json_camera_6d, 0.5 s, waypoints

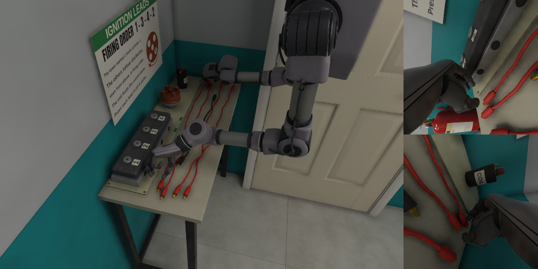R 52 -301 1525, 13 21 97, -96 -20 18, 28, tips 15 25 124, 22 68 125, 5 68 125, -11 40 66, -27 38 60. L -157 143 1004, -26 95 17, 96 27 -6, 28, tips 15 -25 124, 22 -69 125, 5 -68 125, -11 -40 66, -27 -38 60. Base. Camera 1647, 1 -74 -68
{"right": {"position": [0.052, -0.301, 1.525], "rotation": [-0.232, 0.957, -0.177, -0.964, -0.201, 0.176], "gripper": 0.028, "thumb": [0.015, 0.025, 0.124], "index": [0.022, 0.068, 0.125], "middle": [0.005, 0.068, 0.125], "ring": [-0.011, 0.040, 0.066], "little": [-0.027, 0.038, 0.060]}, "left": {"position": [-0.157, 0.143, 1.004], "rotation": [0.103, -0.145, 0.984, 0.960, 0.272, -0.060], "gripper": 0.028, "thumb": [0.015, -0.025, 0.124], "index": [0.022, -0.069, 0.125], "middle": [0.005, -0.068, 0.125], "ring": [-0.011, -0.040, 0.066], "little": [-0.027, -0.038, 0.060]}, "base": [0.000, 0.000, 0.000]}

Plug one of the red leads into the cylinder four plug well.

{"right": {"position": [0.024, -0.316, 1.517], "rotation": [-0.305, 0.937, -0.170, -0.952, -0.294, 0.088], "gripper": 0.028, "thumb": [0.015, 0.025, 0.124], "index": [0.022, 0.068, 0.125], "middle": [0.005, 0.068, 0.125], "ring": [-0.011, 0.040, 0.067], "little": [-0.027, 0.038, 0.060]}, "left": {"position": [-0.157, 0.143, 1.004], "rotation": [0.102, -0.144, 0.984, 0.960, 0.273, -0.060], "gripper": 0.028, "thumb": [0.015, -0.025, 0.124], "index": [0.022, -0.068, 0.126], "middle": [0.005, -0.068, 0.125], "ring": [-0.011, -0.040, 0.066], "little": [-0.027, -0.038, 0.060]}, "base": [0.000, 0.000, 0.000]}
